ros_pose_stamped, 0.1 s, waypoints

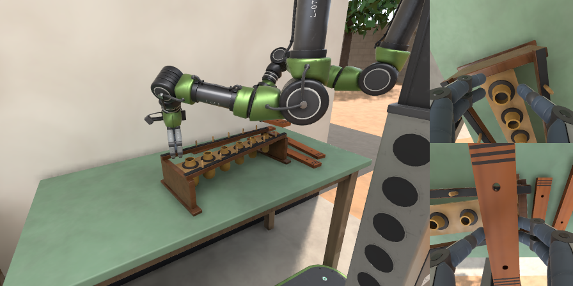R 440 20 203, 0 -1 -100, 13 -99 1, 40, tips 0 -29 144, 12 28 146, -12 28 146. L 381 440 172, 0 0 -100, 96 -27 0, 44, tips 0 31 146, 12 -30 147, -12 -30 147. Base. Camera -305 623 475, 84 -40 -38, -45 -89 -4
right_pose: {position: {x: 0.4401, y: 0.0202, z: 0.2034}, orientation: {x: 0.998, y: 0.066, z: -0.002, w: 0.005}}
right_gripper: {position: 0.0401}
right_thumb: {thumb_x: 0.0000, thumb_y: -0.0288, thumb_z: 0.1445}
right_index: {index_x: 0.0115, index_y: 0.0283, index_z: 0.1463}
right_middle: {middle_x: -0.0115, middle_y: 0.0284, middle_z: 0.1464}
left_pose: {position: {x: 0.3812, y: 0.4398, z: 0.1717}, orientation: {x: -0.796, y: -0.605, z: 0.000, w: 0.002}}
left_gripper: {position: 0.0435}
left_thumb: {thumb_x: 0.0000, thumb_y: 0.0309, thumb_z: 0.1459}
left_index: {index_x: 0.0115, index_y: -0.0299, index_z: 0.1471}
left_middle: {middle_x: -0.0115, middle_y: -0.0296, middle_z: 0.1467}
base: {forward: 0.0000, left: 0.0000, turn_left: 0.000}

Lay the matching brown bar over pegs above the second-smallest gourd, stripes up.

right_pose: {position: {x: 0.4253, y: 0.0912, z: 0.1977}, orientation: {x: 0.997, y: 0.078, z: -0.001, w: -0.001}}
right_gripper: {position: 0.0257}
right_thumb: {thumb_x: 0.0000, thumb_y: -0.0076, thumb_z: 0.1376}
right_index: {index_x: 0.0115, index_y: 0.0114, index_z: 0.1414}
right_middle: {middle_x: -0.0115, middle_y: 0.0118, middle_z: 0.1420}
left_pose: {position: {x: 0.3815, y: 0.4396, z: 0.1716}, orientation: {x: -0.797, y: -0.604, z: 0.003, w: 0.001}}
left_thumb: {thumb_x: 0.0000, thumb_y: 0.0308, thumb_z: 0.1460}
left_index: {index_x: 0.0115, index_y: -0.0304, index_z: 0.1470}
left_middle: {middle_x: -0.0115, middle_y: -0.0297, middle_z: 0.1467}
